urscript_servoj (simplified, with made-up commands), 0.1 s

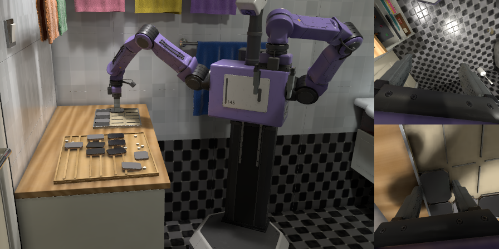R joints 151 40 -92 96 56 -60 -47, 47 -709 26, 0 -1 -100, 83 56 0, 62. L joints 152 28 49 84 0 -117 77, 485 172 318, 0 0 -100, 0 100 0, 94. Torso joints 652. Base. Camera 1651 367 597, -87 -36 -33, -39 92 3
right: servoj([2.6400, 0.7062, -1.6106, 1.6805, 0.9850, -1.0527, -0.8222])
right: rq_move(86)
left: servoj([2.6567, 0.4803, 0.8478, 1.4590, 0.0083, -2.0344, 1.3381])
left: rq_move(0)
set_torso([0.652])
set_base([0.000, 0.000, 0.0000])

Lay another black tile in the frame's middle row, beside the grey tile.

right: servoj([2.6455, 0.6853, -1.6246, 1.6823, 0.9829, -1.0772, -0.8088])
left: servoj([2.6570, 0.4814, 0.8476, 1.4597, 0.0079, -2.0342, 1.3378])
set_base([0.000, 0.000, 0.0001])
